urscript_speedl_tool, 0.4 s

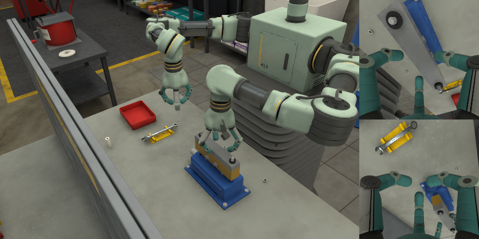R -50 588 863, 0 100 0, 90 0 -44, 29, tips 0 -23 132, 20 11 133, -20 11 133. L 79 621 667, -3 100 -2, -83 -4 -55, 60, tips 0 38 140, 34 -19 140, -33 -19 140. Base. Camera 777, -4 60 80, 100 7 0

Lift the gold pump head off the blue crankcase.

speedl(in_tool([0.000, 0.000, 0.000, 0.00, 0.00, 0.00]), a=5) # right
rq_move(203) # right
set_thumb([0.000, 0.000, 0.000]) # right
set_index([0.000, 0.000, 0.000]) # right
set_middle([0.000, 0.000, 0.000]) # right
speedl(in_tool([0.002, -0.005, 0.113, 0.00, 0.00, 0.00]), a=5) # left
rq_move(146) # left
set_thumb([0.000, 0.000, 0.000]) # left
set_index([0.000, 0.000, 0.000]) # left
set_middle([0.000, 0.000, 0.000]) # left
set_base([0.000, 0.000, 0.000])
